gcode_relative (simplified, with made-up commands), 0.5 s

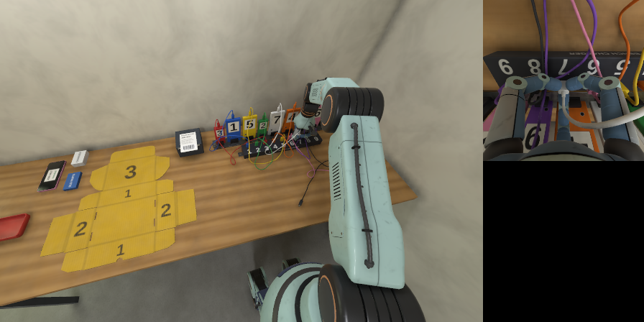R 591 -241 823, 1 0 -100, 51 86 0, 9, tips 0 -12 131, 11 6 132, -11 7 131. Base. Camera 40 194 1509, 56 -14 -81, -24 -97 0

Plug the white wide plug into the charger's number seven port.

G91 G1 X0.4 Y-0.2 Z6.6 A0.0 B0.0 C0.0 S12.6
M100 (thumb) 0.0 -27.8 16.5
M100 (index) 32.3 18.4 26.2
M100 (middle) -31.9 18.9 26.8
